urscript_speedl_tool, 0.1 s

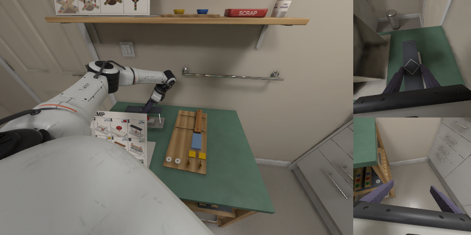R 483 588 -81, 38 71 60, 85 0 -53, 128. L -196 459 593, -60 80 4, 7 0 100, 56. Base. Head 42 42. Camera 1377, 0 67 74, 100 0 0

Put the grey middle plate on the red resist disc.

speedl(in_tool([0.000, 0.000, 0.000, 0.00, 0.00, 0.00]), a=5) # right
rq_move(0) # right
speedl(in_tool([-0.047, 0.001, 0.064, 0.00, 0.00, 0.00]), a=5) # left
rq_move(161) # left
set_base([0.000, 0.000, 0.00])
set_head([0.00, 0.00])
